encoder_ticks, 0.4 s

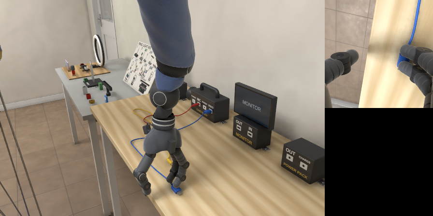R joints 65 103 -117 119 -46 -14 125, 207 -667 40, -11 5 -99, 89 -45 -12, 66, tips 0 -45 176, 15 43 177, -15 45 177. Torso joints 888. Base. Camera -352 -1015 558, 79 46 -40, 48 -87 -5
2784,3216,719,3397,1522,1892,3471,66,0,-45,176,15,43,177,-15,45,177,888,0,0,2048

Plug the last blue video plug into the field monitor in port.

2781,3202,715,3384,1526,1896,3473,7,0,-12,165,15,18,168,-15,19,173,888,0,0,2048
